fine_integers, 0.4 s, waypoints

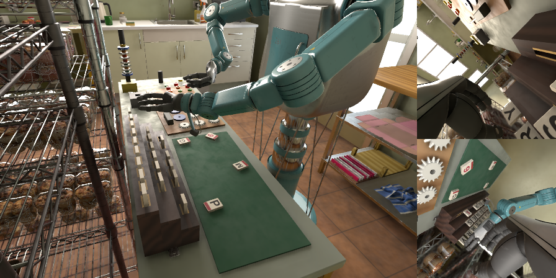R 440 -153 194, 100 2 -8, -3 100 -8, 35, tips 15 21 125, 21 71 125, 4 72 126. L 634 -5 180, 100 -1 1, 1 100 3, 42, tips 15 -18 125, 21 -75 126, 4 -75 126. Base. Camera 678 732 501, -30 -79 -53, -94 33 3
44000,-15307,19427,-840,16466,-453,3509,1470,2145,12473,2118,7099,12515,359,7207,12586,63420,-452,18019,347,15585,134,4153,1509,-1816,12466,2129,-7460,12572,389,-7478,12598,0,0,0

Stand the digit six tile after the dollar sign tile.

44016,-15324,19417,-837,16470,-457,3545,1458,2158,12473,2115,7106,12512,363,7214,12582,60170,73,18467,-462,19739,-1251,5145,1520,-1320,12449,2127,-7976,12567,391,-8020,12497,13,22,0
